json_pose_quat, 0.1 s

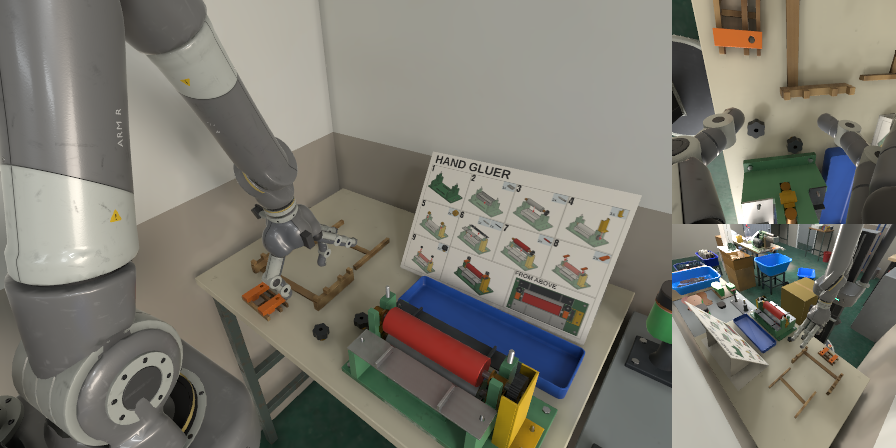R 458 111 977, 18 4 -98, 97 -16 17, 82, tips 0 -56 176, 30 121 160, 0 48 178, -30 121 160. Base. Camera 16 -368 1518, 64 54 -55, 59 -80 -10
{"arm": {"position": [0.458, 0.111, 0.977], "rotation": [0.046, 0.756, 0.648, 0.081], "gripper": 0.082, "thumb": [0.000, -0.056, 0.176], "index": [0.030, 0.121, 0.160], "middle": [0.000, 0.048, 0.178], "ring": [-0.030, 0.121, 0.160]}, "base": [0.000, 0.000, 0.000]}

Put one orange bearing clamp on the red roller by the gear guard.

{"arm": {"position": [0.441, 0.158, 0.963], "rotation": [0.024, 0.758, 0.650, 0.049], "gripper": 0.078, "thumb": [0.000, -0.052, 0.176], "index": [0.030, 0.126, 0.156], "middle": [0.000, 0.050, 0.178], "ring": [-0.030, 0.126, 0.156]}, "base": [0.000, 0.000, -0.001]}
